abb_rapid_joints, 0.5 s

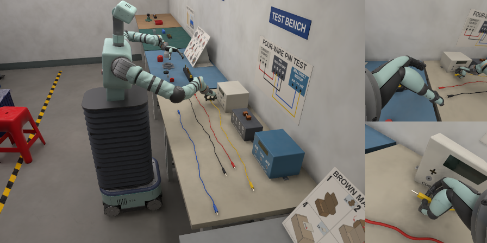R joints 64 35 -64 82 56 -65 97, 597 -56 841, -1 32 -95, 99 -10 -4, 1, tips 15 31 89, 15 51 90, 5 37 54. L joints -4 88 8 132 90 -34 81, 422 248 1053, 12 -78 -61, -99 -15 0, 81, tips 13 10 103, 18 -89 104, 3 -90 105. Torso joints 250. Base. Camera 109 -1675 1709, 15 84 -52, 98 -19 -1
T_ROB_R: MoveAbsJ [63.8,35.4,-64.1,82.5,55.9,-65.1,97.4], vmax, fine, tool0;
T_ROB_R: g_MoveTo 0.7;
T_ROB_R: Set_thumb [14.8,30.8,88.8];
T_ROB_R: Set_index [15.1,51.4,89.9];
T_ROB_R: Set_middle [5.3,36.8,54.0];
T_ROB_L: MoveAbsJ [-3.9,88.5,8.4,132.3,90.0,-33.5,80.6], vmax, fine, tool0;
T_ROB_L: g_MoveTo 80.6;
T_ROB_L: Set_thumb [12.8,10.3,103.3];
T_ROB_L: Set_index [17.8,-89.0,104.3];
T_ROB_L: Set_middle [3.4,-89.5,105.2];
Set_torso [250.3];
Set_base [0.0,0.0,0.0];

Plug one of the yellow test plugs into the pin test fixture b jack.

T_ROB_R: MoveAbsJ [61.4,45.3,-59.9,94.7,62.4,-81.3,121.7], vmax, fine, tool0;
T_ROB_R: g_MoveTo 0.0;
T_ROB_R: Set_thumb [15.8,39.8,84.7];
T_ROB_R: Set_index [16.5,42.6,86.6];
T_ROB_R: Set_middle [5.2,37.8,52.2];
T_ROB_L: MoveAbsJ [-3.8,88.4,8.2,132.2,89.9,-33.5,80.6], vmax, fine, tool0;
T_ROB_L: Set_thumb [12.7,10.2,103.3];
T_ROB_L: Set_middle [3.4,-89.4,105.3];
Set_base [0.1,0.1,0.0];
